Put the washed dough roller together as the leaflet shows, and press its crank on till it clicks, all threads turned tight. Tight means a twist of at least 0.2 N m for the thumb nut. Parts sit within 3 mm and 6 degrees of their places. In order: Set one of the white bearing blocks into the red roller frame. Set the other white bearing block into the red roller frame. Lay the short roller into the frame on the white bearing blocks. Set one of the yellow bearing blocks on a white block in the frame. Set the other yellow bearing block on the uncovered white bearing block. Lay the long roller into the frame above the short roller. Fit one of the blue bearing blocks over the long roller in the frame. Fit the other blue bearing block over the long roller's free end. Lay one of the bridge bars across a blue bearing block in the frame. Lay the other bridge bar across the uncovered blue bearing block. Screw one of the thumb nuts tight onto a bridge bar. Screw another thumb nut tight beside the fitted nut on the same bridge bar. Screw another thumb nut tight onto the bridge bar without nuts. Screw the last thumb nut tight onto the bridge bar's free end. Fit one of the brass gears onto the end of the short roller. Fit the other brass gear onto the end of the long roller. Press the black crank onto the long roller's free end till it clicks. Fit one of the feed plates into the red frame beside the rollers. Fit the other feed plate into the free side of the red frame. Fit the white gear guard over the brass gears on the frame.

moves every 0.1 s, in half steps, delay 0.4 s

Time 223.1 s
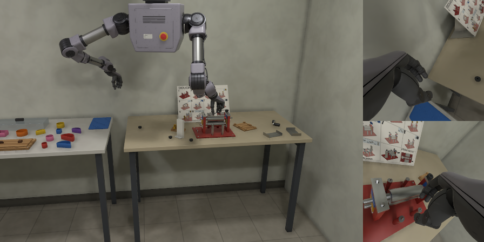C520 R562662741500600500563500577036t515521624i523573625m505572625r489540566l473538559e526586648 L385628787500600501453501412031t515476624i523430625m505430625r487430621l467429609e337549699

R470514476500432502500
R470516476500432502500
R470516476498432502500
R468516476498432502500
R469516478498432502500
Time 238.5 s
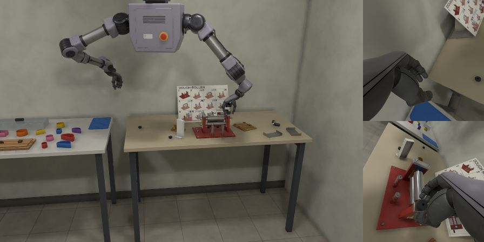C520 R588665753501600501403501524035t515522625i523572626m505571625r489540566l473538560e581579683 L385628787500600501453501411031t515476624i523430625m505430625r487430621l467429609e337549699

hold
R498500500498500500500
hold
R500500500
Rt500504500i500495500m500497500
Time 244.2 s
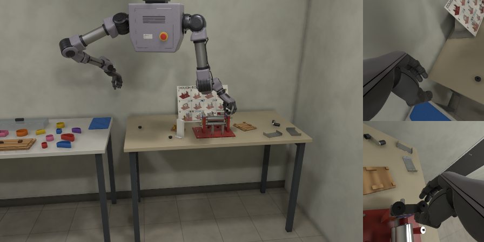C520 R588665754500600499593500463035t515522624i523572626m505572625r488542560l473539554e538600690 L385628787500600501453501412031t515476624i523430625m505430625r487430621l467429609e337549699

R499498496502380502500l500500501
R500498498502388502500
R502498498502394502500
R500500500502402502500
R502498500502406502500
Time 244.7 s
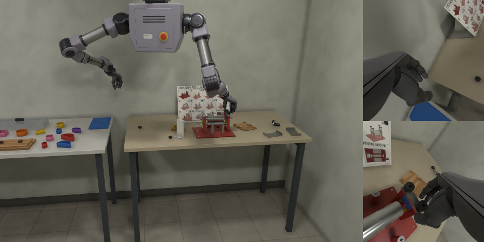C520 R587665753501600498576500565035t515522624i523572626m505572625r489540566l473538559e545593665 L385628787500600501453501412031t515476624i523430625m505430625r487430621l467429609e337549699

R502498500500410502500
R502498500498410502500
R502498500498410502500
R500498500499404504500
R500498502499394504500
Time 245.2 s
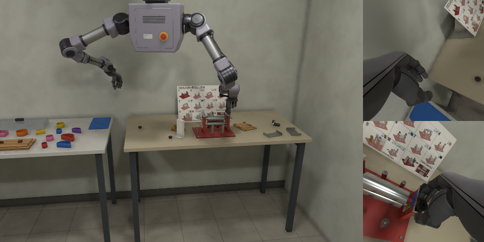C520 R587665753502600500497500600035t515522624i523572626m505572625r489540566l473538559e566581659 L385628787500600501453501412031t515476624i523430625m505430625r487430621l467429609e337549699

R501496504499384504500
R500496502499378504500
R498498502499388504500
R500498502498414502500
R500498500496444501500
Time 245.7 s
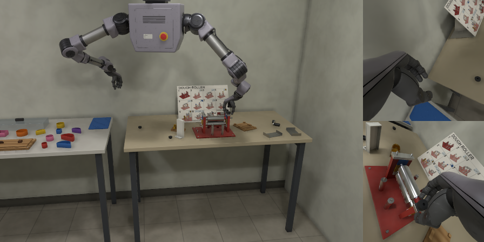C520 R588665753502600500423502564035t515522624i523572626m505572625r489540566l473538559e582575672 L385628787500600501453501411031t515476624i523430625m505430625r487430621l467429609e337549699

R500498500496474501500
hold
hold
hold
R500500498t500502500i500496500m500497500
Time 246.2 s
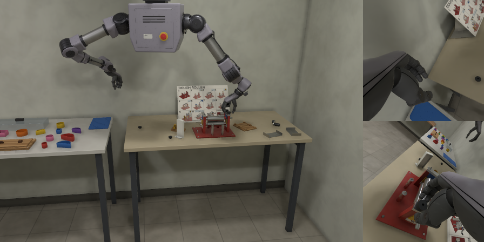C520 R588665753501600500400501494035t515522624i523572626m505572625r489540566l473538559e577584693 L385628787500600501453501411031t515476624i523430625m505430625r487430621l467429609e337549699

Rt500506500i499494500m500494500
R500500498500502500500i499494500m500495500
Ri499494500m500495500
R500500500500504500500t500503500m500495500
R500500500500506500500t500503500
R502500500500514500500t500501500m500499500
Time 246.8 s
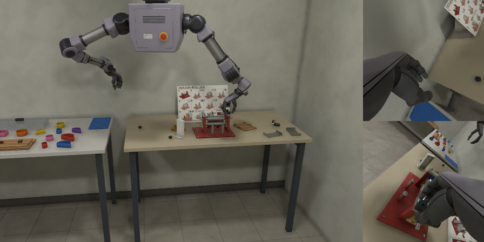C520 R588665753500600500400500493029t515524624i522569626m505569625r489540566l473538559e577584694 L385628787500600501453501411031t515476624i523430625m505430625r487430621l467429609e337549699

R502500500500526500500t501505499i500495499m500497499r500500499
R500500500500550500500t501512497i499492498m500494498r500500497l500500497
R500500500502574500500t502516495i499490496m500491496
R500500500502596500500i499491497r500500497
R500500500502610500500t502515496i499490497r500500497l500500498
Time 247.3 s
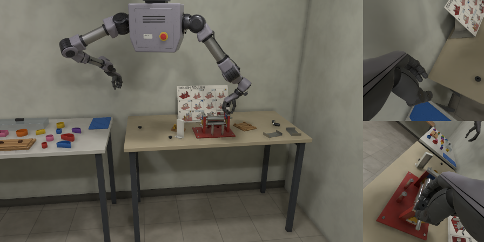C520 R588665753500600500400500499021t515528624i522564626m505564626r489540566l473538559e577584693 L385628787500600501453501411031t515476624i523430625m505430625r487430621l467429609e337549699

R500498500502608500500t502515496i499489497m500491497l500500498
R500500498502606500500r500500497l500500498
R500500500502600500500l500501498
R500500500502592498500t501514496m500492497r500501497l500501498
R500500500502590498500t501512497i499491498m500493498l500501498
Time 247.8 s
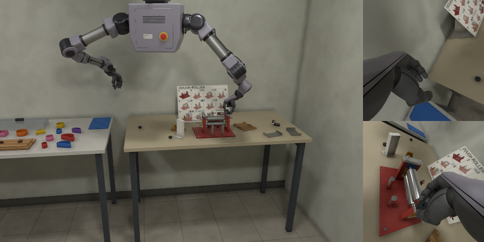C520 R587665753500600499421501561018t515530624i522563625m505563625r489540562l473538556e582576676 L385628787500600501453501412031t515476624i523430625m505430625r487430621l467429609e337549699

R500500500502590498500t501511497m500494498r500501498l500501498
R500500500502592498500t501510498i499492498r500501499
R500500500500596498500t501507498i499493498m500495498r500501499l500501499
R500502500500606498500t501506498i500494498m500496498r500501499
R500502500499616496500t500504499m500497499r500501500
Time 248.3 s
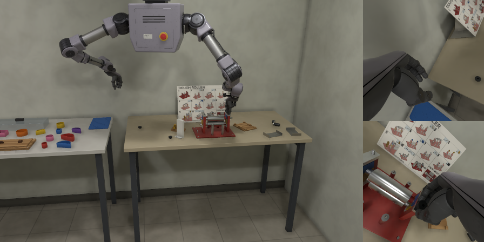C520 R587665753500600499495501600018t515530624i522563626m505563625r488541557l473539553e571579660 L385628787500600501453501411031t515476624i523430625m505430625r487430621l467429609e337549699

R500502500499620496500i500495499r500500502l500499501
R500500500500624498500t501508498i500494498m500496498
R502500500500620498500t501510498i499493498m500495498r500500501
R502500500498620498500r500500499l500501500
R500500500498622498500t501511497l500501499
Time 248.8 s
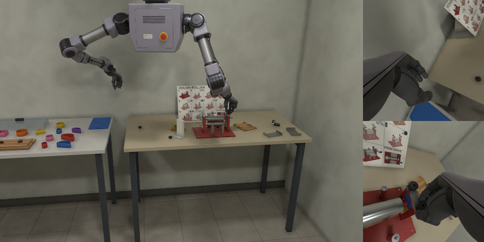C520 R587665753499600500574501568019t515529624i522563626m505563625r488542556l472540551e549590662 L385628787500600501453501411031t515476624i523430625m505430625r487430621l467429609e337549699

R500500500498622498500t502510497r500501499
R500500500498622500500i500494499r500501499
R500500500496612501500t502509498
R500500500496588501500t502510498i500494498
R500498500498560500500
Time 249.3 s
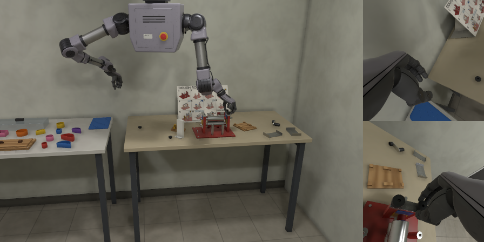C520 R588665754500600501595501469019t514529624i522562626m505563625r488542557l472540552e537600685 L385628787500600501453501411031t515476624i523430625m505430625r487430621l467429609e337549699

R500500500498530500500t502509498
hold
hold
Rt501508498i500495499m500496499
R500500502500498500500t501503499i500498499m500498499
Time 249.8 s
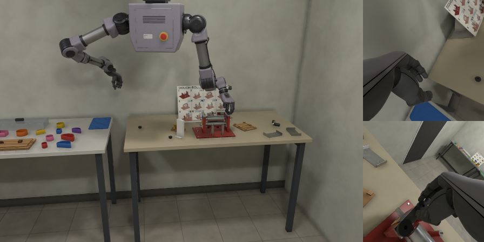C520 R588665753501600500540500408019t514529624i522562626m505563625r488543556l472540551e544599705 L385628787500600501453501411031t515476624i523430625m505430625r487430621l467429609e337549699

R500500502500492500500t500499500i500501500m500501500
R500500500500484500500
R500500500500458500500t500499500m500501500
R498500500500430500500t500499500i500501500m500501500
R496502501500406502500t500498500i500502500m500502500
R498500500500388500500t500494500i501507500m500506500r500499502l500499502
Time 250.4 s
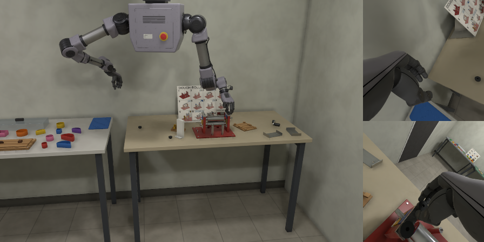C520 R588665753501600499538499407021t514528624i522563626m505564625r488543556l472540551e544599706 L385628787500600501453501411031t515476624i523430625m505430625r487430621l467429609e337549699

R498500498500380500500i501508499r500498506l500499504
R495500497502380500500t501497500m500504500r500497507l501498505
R498500498502376500500i500502500r500498506l500498505
R500500498502376500500r500499504l500499504
R500500498502378502500
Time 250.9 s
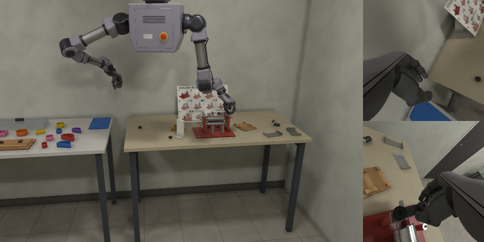C520 R588665754500600499586500449027t514525624i522567626m505568626r488543556l472540552e538600692 L385628787500600501453501412031t515476624i523430625m505430625r487430621l467429609e337549699

R500498498502380502500
R499498496502386502500r500500501l500500501
R500498498502396502500
R500498498502402502500
R502498500502404502500
